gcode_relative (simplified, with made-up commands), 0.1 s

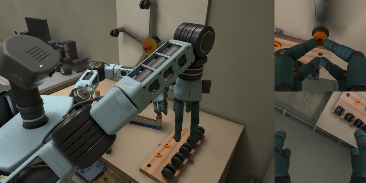R 473 34 398, 0 0 -100, 0 100 0, 112, tips 19 -66 131, 19 66 131, -19 66 131, -19 -66 131. L 420 489 119, 25 -8 -96, 21 98 -2, 8, tips 18 12 129, 19 -12 130, -19 -5 130, -19 5 130. Base. Camera 409 -407 715, -13 88 -46, 99 14 -1

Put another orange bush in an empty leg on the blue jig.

T2 G91 G1 X0.3 Y-0.3 Z-4.1 A0.0 B0.0 C0.0 S0.0
